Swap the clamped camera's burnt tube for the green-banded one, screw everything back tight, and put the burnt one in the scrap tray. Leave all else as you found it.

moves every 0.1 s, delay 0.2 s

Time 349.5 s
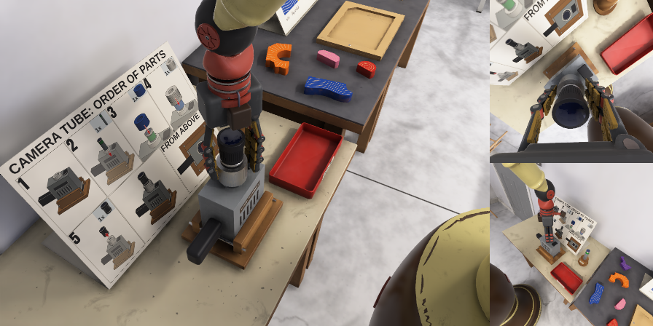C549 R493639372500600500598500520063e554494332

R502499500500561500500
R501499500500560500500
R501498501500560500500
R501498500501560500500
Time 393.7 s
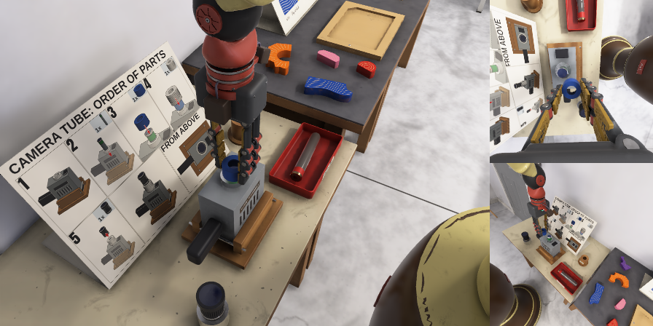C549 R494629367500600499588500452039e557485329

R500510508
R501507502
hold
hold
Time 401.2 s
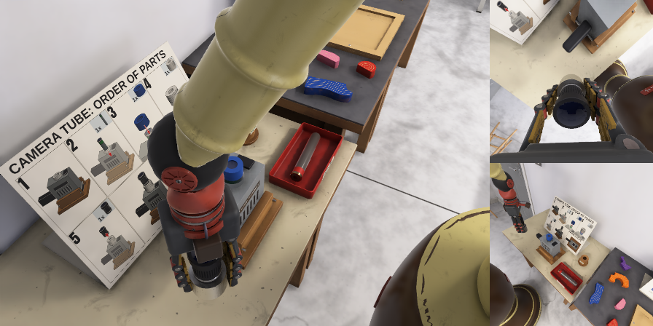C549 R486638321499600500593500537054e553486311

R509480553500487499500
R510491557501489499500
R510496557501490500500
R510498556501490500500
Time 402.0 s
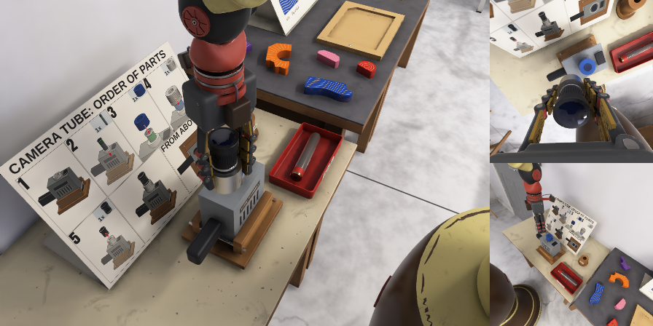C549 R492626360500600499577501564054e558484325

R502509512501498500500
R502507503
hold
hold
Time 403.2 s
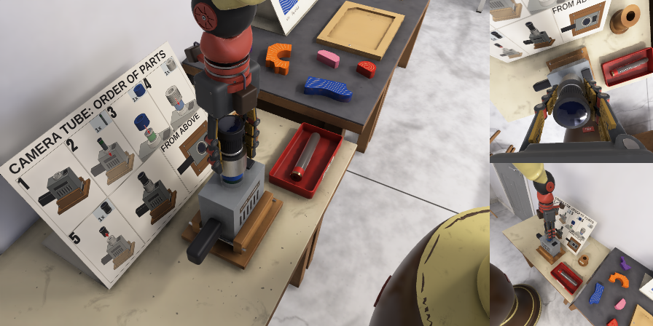C549 R493633372500600500572500569054e554489332

R502508501
R502506500
R501503500
hold
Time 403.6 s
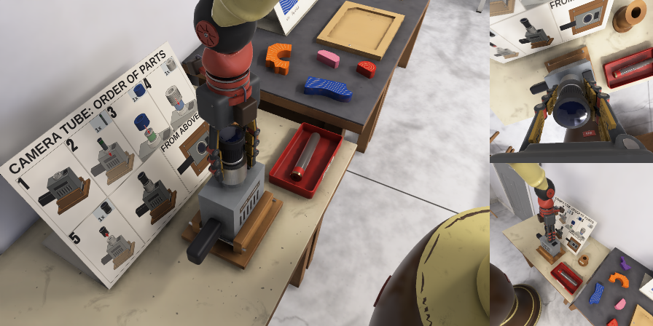C549 R493639372500600500572500569054e551491334

hold
R501501500500525500500
R501501500501550500500
R501501500501561500500
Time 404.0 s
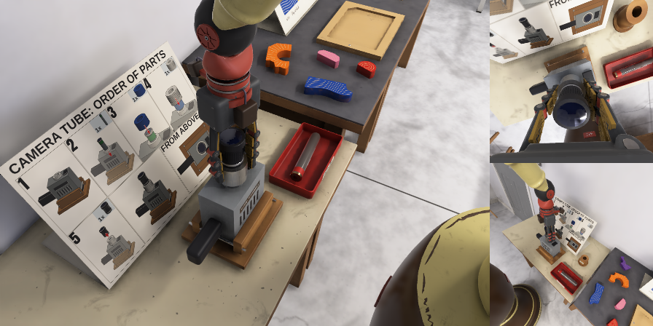C549 R493639372500600500574500567054e551491334

R502500500500561500500
R502500500500561500500
R502500500500562500500
R502500500500562500500
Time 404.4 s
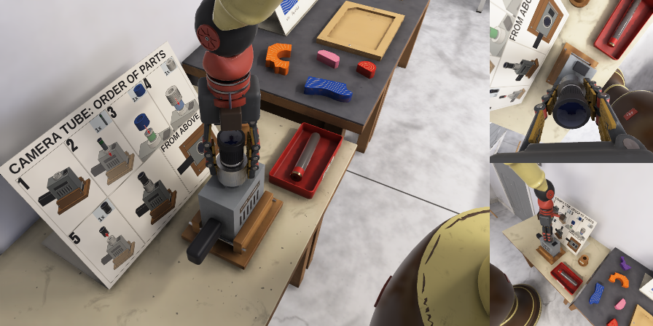C549 R493639372500600500599500486054e551491334

R502500500500562500500
R502500500500562500500
R502500500500562499500
R502500500500562499500
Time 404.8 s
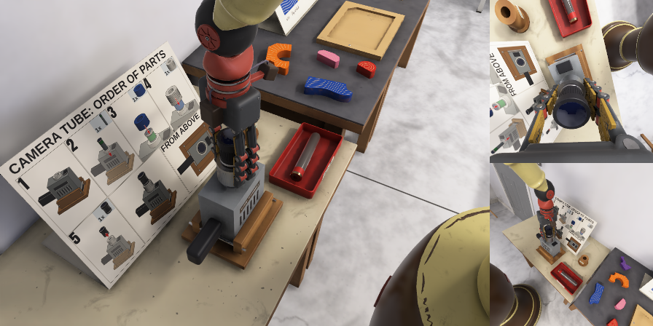C549 R493639372499600500560500420054e551491334

R502500500500562500500
R502500500500562500500
R502500500500562500500
R502500500500562500500
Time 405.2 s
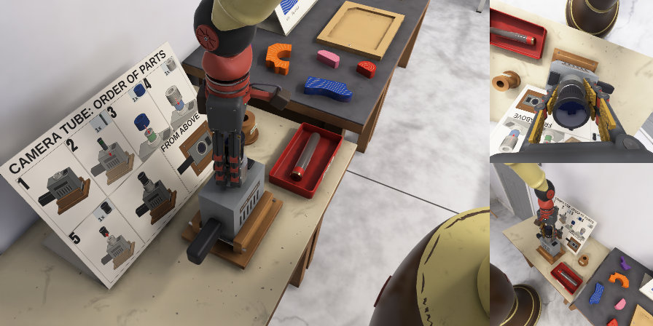C549 R493640372500600500464500407054e551492334

R502500500501562500500
R502500500501561500500
R502499500500561500500
R502499499500562500500
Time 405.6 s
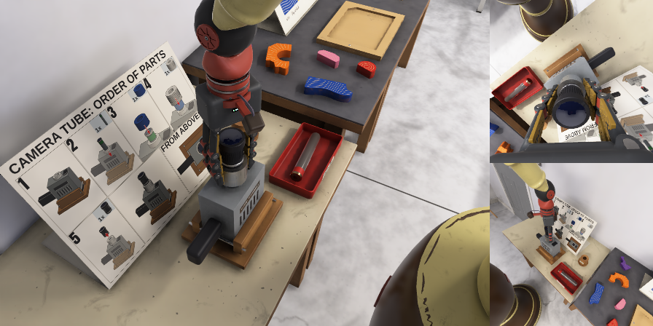C549 R493640372500600500405500470053e551492334

R502499499500562500500
R502499499500561500500
R501499499500561500500
R501499500500561499500
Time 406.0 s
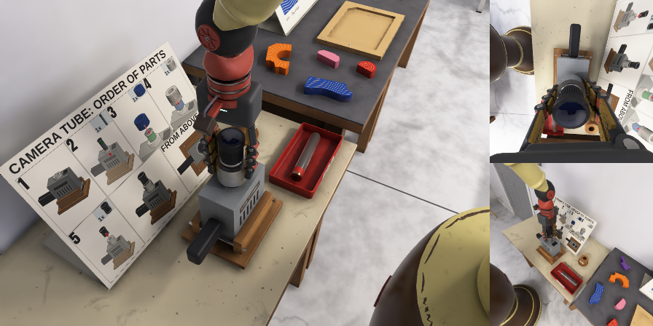C549 R493640372500600500417500556053e551492334

R501499500500561499500
R501499500500561499500
R501500500500558500514
R501500500500537500510
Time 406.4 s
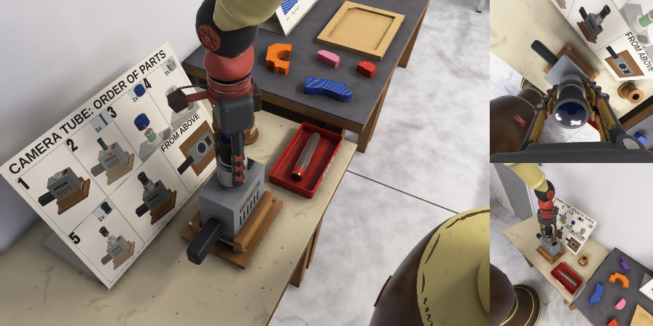C549 R493640372500600500481500598053e551492334

R501500500500514500500
hold
hold
hold
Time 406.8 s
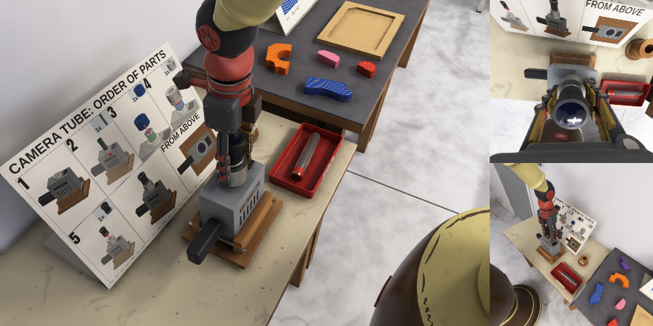C549 R493640372500600500536500593059e551492334

R502497500500496500500
R501498500500475500500
R501498500500452500500
R501499500500441500500
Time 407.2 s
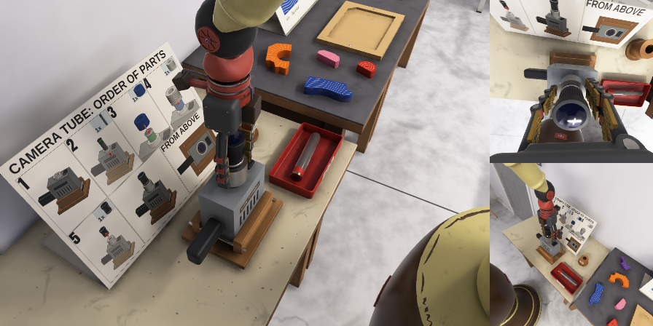C549 R493640372500600500530500595063e551492334

R502498501499439500500
R502498501499438500500
R502499500499438501500
R501499500500439501500
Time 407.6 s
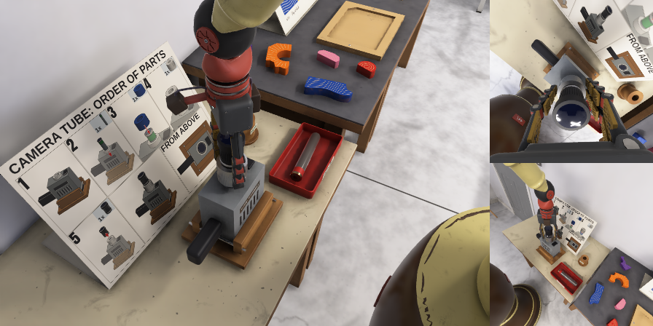C549 R493640372500600500448500585063e551492334

R502499500500439500500
R501498500500439500500
R501499500499439500500
R501498500499439500500
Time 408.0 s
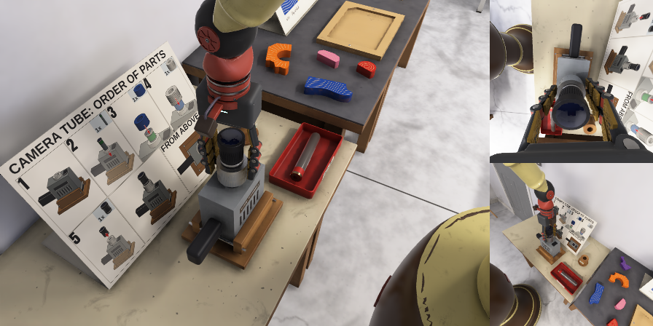C549 R493640372500600500401500512063e551492334

R502499500499439500500
R502498500500439501500
R502499500500439501500
R502498500500438500500
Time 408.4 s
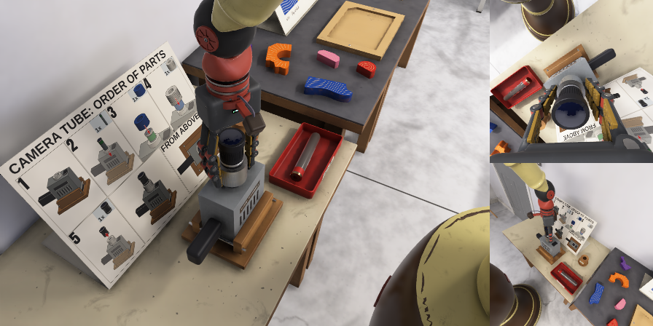C549 R493640372500600500421500438063e551492334

R501499501500438500500
R501499501500439500500
R501499500499439500482
R501498500499439500500
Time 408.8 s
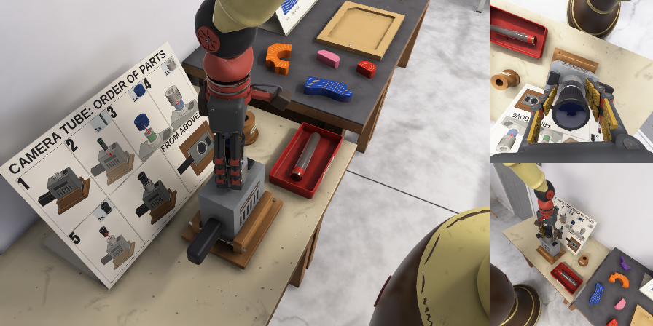C549 R493640372500600500500500400063e551492334

R502498500500443501500
R502498500500464501500
R502498500500486500500
hold
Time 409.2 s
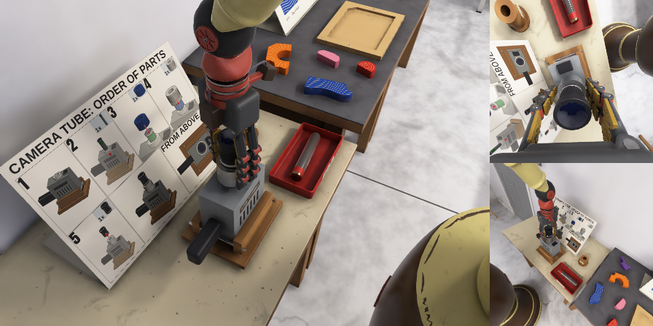C549 R493640372500600500581500442062e552492334

hold
hold
hold
R502499500500526500500
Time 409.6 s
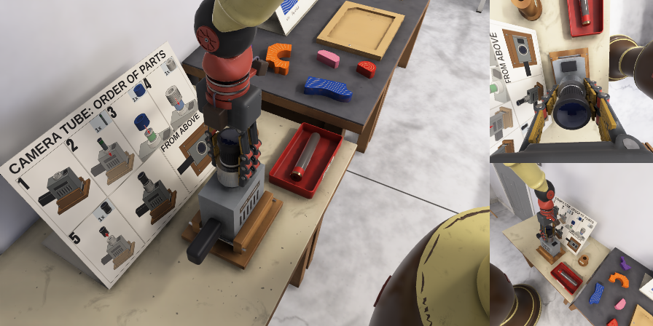C549 R493640372500600500584500446054e551492334

R502499500500550500500
R502499500500561500500
R502499500500561500500
R502499500500561500500
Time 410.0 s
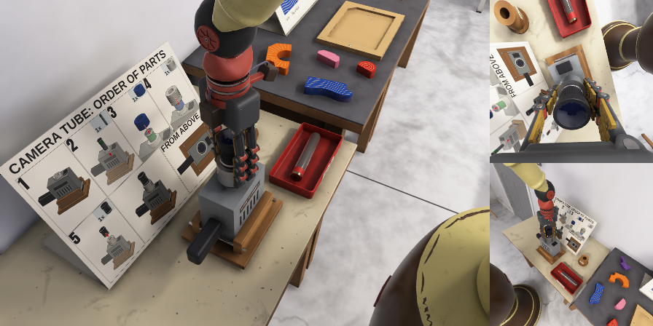C549 R493640372500600500560500420054e551492334

R501499500501561500500
R501499500501561499500
R501499500501561499500
R501499500501562500500
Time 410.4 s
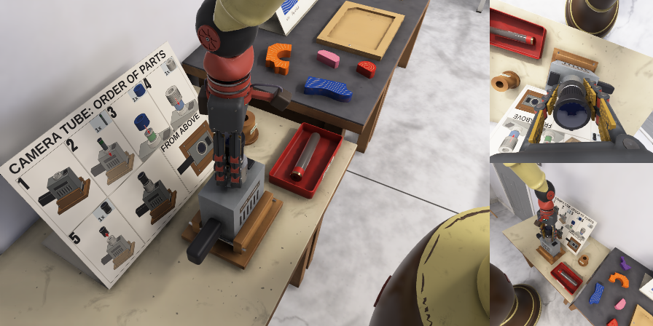C549 R493640372500600500464499407054e551493334

R501499500501562500500
R501498500501561499500
R501498500501561499500
R501498500501561499500
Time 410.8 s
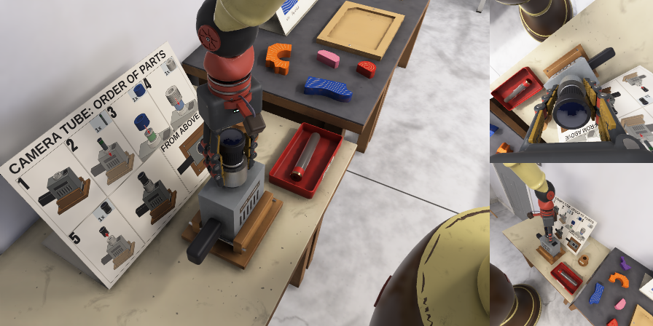C549 R493640372499600499408499460054e552493334

R501498500500561499500
R501498500500561499500
R501498500500562499500
R501498501500562499500
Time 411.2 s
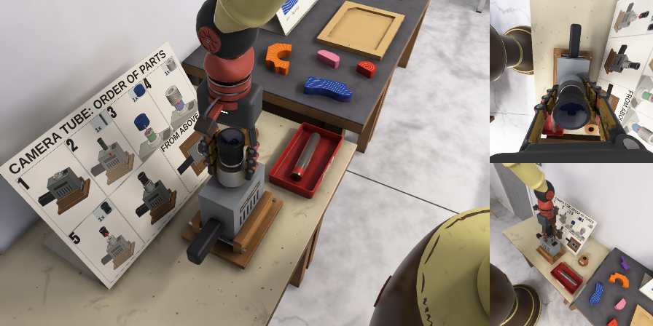C549 R493640372499600500411499546054e552493334

R502498501500561500500
R502498501500561500500
R502498501500557500514
R502498500500537500509
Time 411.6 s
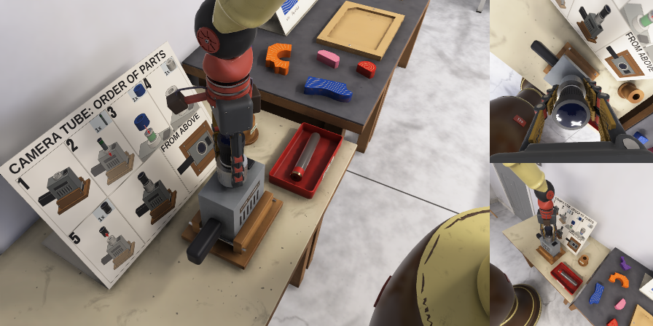C549 R493640372500600500481500598054e552493334

R502498500500514500500
hold
hold
hold
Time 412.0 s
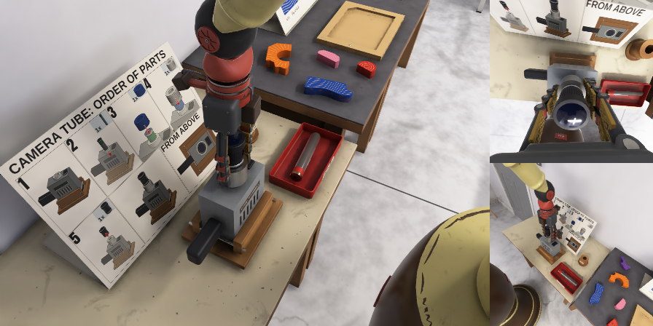C549 R493640372500600500535500593055e552493334

R501499500500496500500
R501499500500475500500
R501498500500452500500
R501498500499441500500
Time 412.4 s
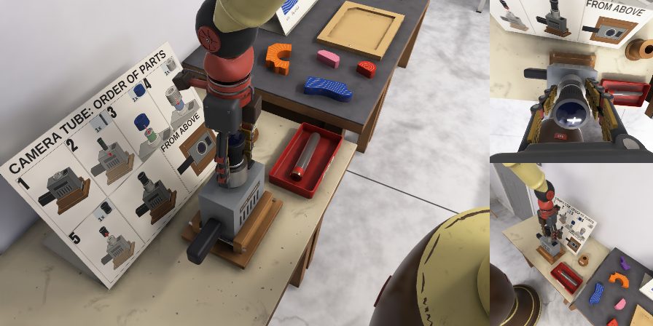C549 R493640372500600500530500596063e552493334

R501498500499439500500
R502499501500439501500
R502498501500439501500
R502498500499439500500
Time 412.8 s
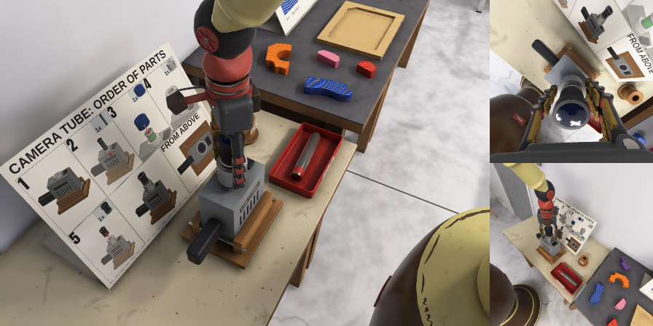C549 R493640372500600500448500585063e552493334

R501498500499439500500
R501499500500438500500
R501499501500438500500
R502498500500439500500
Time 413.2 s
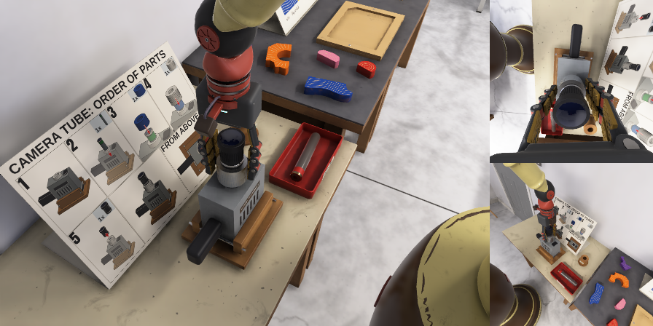C549 R493640372500600500403500523063e552493334

R502498500499439500500
R502499500499439500500
R501499501499439501500
R501499500500439501500
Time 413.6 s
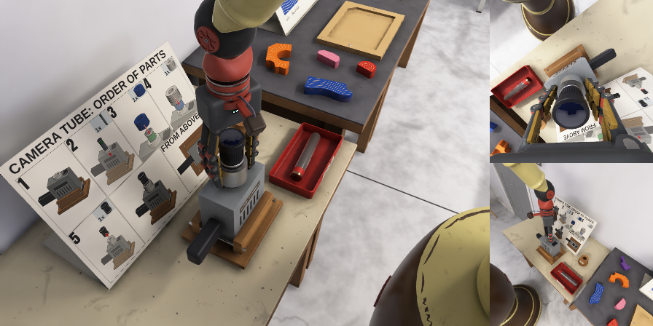C549 R493640372500600500429500430063e552493334

R501498500500439501500
R502498500500439500500
R502498500500439500500
R502499500500439500500
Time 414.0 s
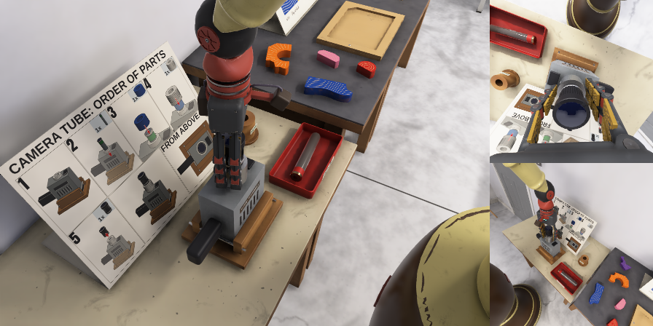C549 R493640372500600500499500400063e552493334

R501499500500438500500
R501499500499438500500
R501499500499439500482
R502498500499439501500
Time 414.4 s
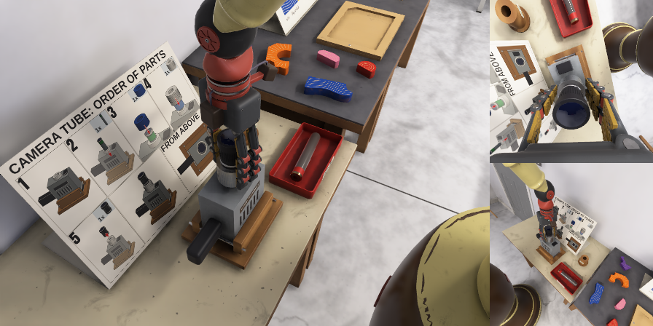C549 R493640372500600500578500437063e552493333

R502498500500443501500
R502498500500464501500
R501499500500486500500
hold
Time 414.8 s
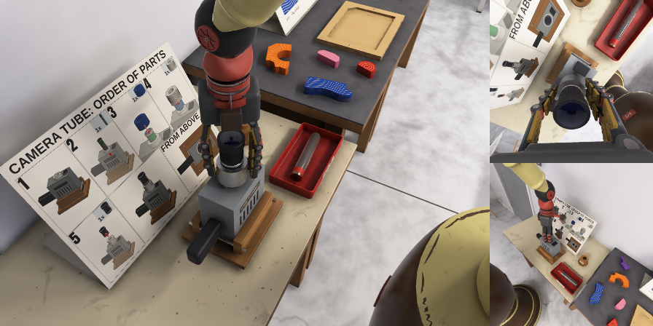C549 R493640372500600500596500527059e552493333

hold
hold
hold
R502499500500526500500
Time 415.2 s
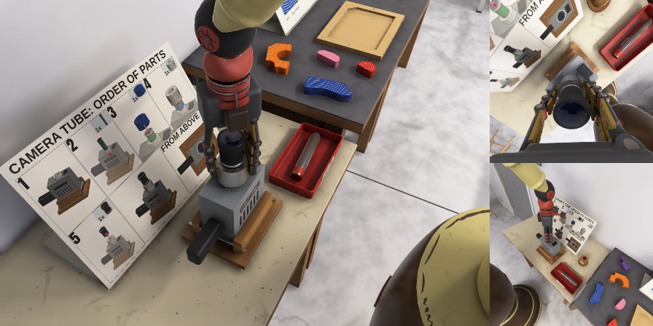C549 R493640372500600500595500532054e552493334

R502499500500550500500
R502499500500561500500
R502499500500561500500
R502499500501561500500
